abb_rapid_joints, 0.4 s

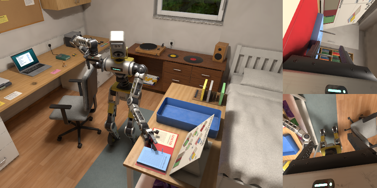R joints 151 23 -109 91 -35 99 -117, 333 -74 429, 0 0 -100, 0 -100 0, 110. L joints 38 -7 52 63 -18 5 75, 622 514 65, 75 66 0, 0 0 100, 62. Torso joints 401. Base. Camera 1557 713 1138, -79 -26 -56, -32 95 1
T_ROB_R: MoveAbsJ [150.9,22.7,-108.9,90.7,-35.1,98.8,-117.4], vmax, fine, tool0;
T_ROB_R: g_MoveTo 110.0;
T_ROB_L: MoveAbsJ [37.6,-7.2,51.9,63.4,-18.0,5.2,75.0], vmax, fine, tool0;
T_ROB_L: g_MoveTo 62.3;
Set_torso [400.9];
Set_base [0.0,0.0,0.0];

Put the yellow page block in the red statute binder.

T_ROB_R: MoveAbsJ [151.0,22.7,-108.8,90.5,-35.1,98.9,-117.4], vmax, fine, tool0;
T_ROB_L: MoveAbsJ [25.2,-10.4,40.0,88.8,-20.6,-12.2,82.5], vmax, fine, tool0;
T_ROB_L: g_MoveTo 43.9;
